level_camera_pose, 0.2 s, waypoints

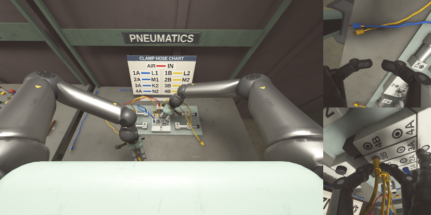R 18 735 408, -32 94 9, -35 -3 -94, 7, tips 0 -14 143, 23 78 145, 0 11 145, -23 77 145. L -144 680 159, -1 100 1, -32 -1 95, 15, tips 0 17 129, 23 -102 129, 0 -16 130, -23 -98 133. Base. Head 0 57. Camera 817, 0 84 54, 100 0 0
R505684352468594509465497406007t500500500i500500500m500500500r500500500 L464670290499600501468499595015t500500500i500500500m500500500r500500500 B500500500 E500500

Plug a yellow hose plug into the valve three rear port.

R505686352468594509465497406000t500530483m500459469 Lr500495495
